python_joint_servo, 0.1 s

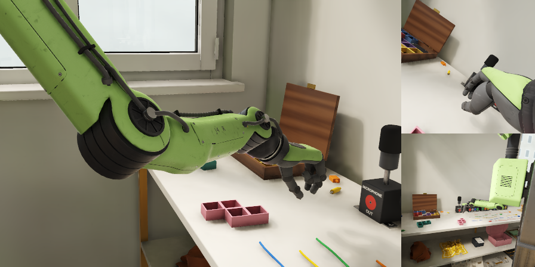R joints 4 38 79 -38 49, 542 -506 825, 29 -16 -94, 77 -55 34, 14, tips 15 32 125, 24 61 126, 7 61 125, -10 40 66. Torso joints 743. Base. Camera -275 -699 1154, 85 46 -25, 48 -88 2
arm.servo_j([0.073, 0.657, 1.374, -0.661, 0.860])
arm.gripper.move(0.014)
arm.move_thumb(0.015, 0.032, 0.125)
arm.move_index(0.024, 0.061, 0.126)
arm.move_middle(0.007, 0.061, 0.125)
arm.move_ring(-0.010, 0.040, 0.066)
torso.move(0.743)
base.move(0.000, 0.000, 0.000)

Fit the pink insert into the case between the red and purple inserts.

arm.servo_j([0.061, 0.605, 1.522, -0.923, 0.866])
arm.move_ring(-0.010, 0.040, 0.065)
